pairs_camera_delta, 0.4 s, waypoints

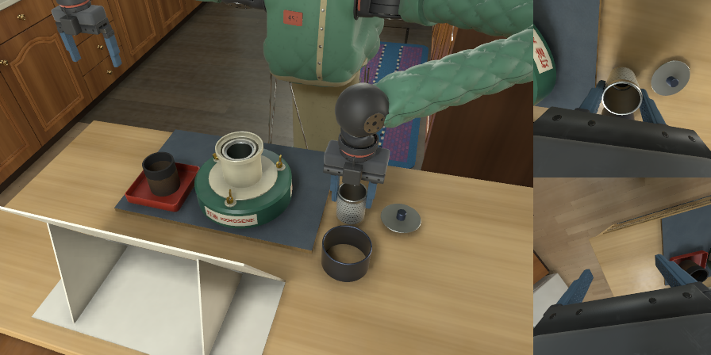R -411 -287 987, 6 73 68, 94 19 -29, 110. L 171 40 821, 6 73 68, 94 19 -29, 57. Camera 663, -6 -73 -68

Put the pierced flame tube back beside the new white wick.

R: position x=+0 y=+0 z=+0 rotation rx=+0.0 ry=+0.0 rz=-0.1 | L: position x=-6 y=-42 z=-38 grip=-10
